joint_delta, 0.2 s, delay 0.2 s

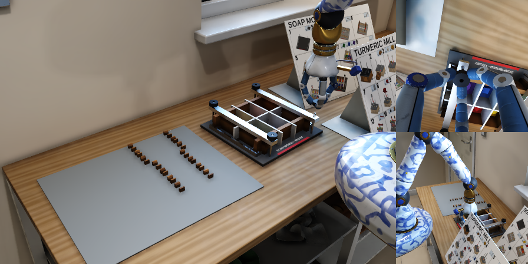R joints 3 23 -19 125 9 34 -96, 393 -134 120, -4 -3 -100, 38 92 -5, 21, tips 0 -19 146, 15 9 146, -16 9 146. Torso joints 506. Base. Camera -46 839 662, 57 -62 -54, -73 -68 1

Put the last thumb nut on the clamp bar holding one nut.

R533499522517532470459486t500512495i485492493m515492492
